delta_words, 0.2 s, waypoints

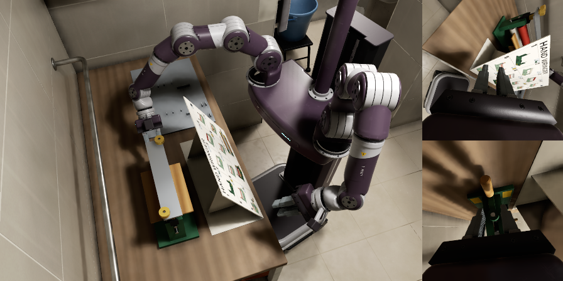R -242 1081 783, 23 69 -68, 96 -3 29, 36. L 176 971 476, -73 66 16, -49 -68 55, 22. Base. Camera 1170, -2 80 60, 100 3 0

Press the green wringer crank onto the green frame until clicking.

R up 20 away 30 tipaway 0 L right 1 down 1 away 1 cw 1 B500500500
